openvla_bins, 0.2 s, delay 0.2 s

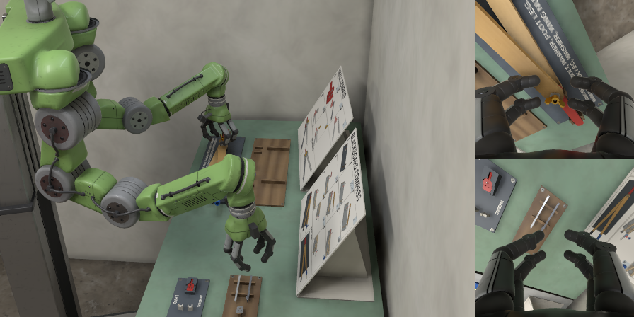R 34 237 1397, 15 80 57, 87 -38 31, 29, tips 18 -23 147, 18 22 147, -18 22 147, -18 -23 147. L -64 -60 2063, 4 86 51, -73 -32 60, 40, tips 18 28 131, 18 -28 131, -18 -28 131, -18 28 131. Base. Camera 1035, -4 -86 -51

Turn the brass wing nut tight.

128 128 128 128 128 128 58 128 128 128 128 128 128 128 128 128 128 128 128 134 128 128 124 54 85 80 128 128 128 128 128 128 128 128 128 128 128 128 128 128 128
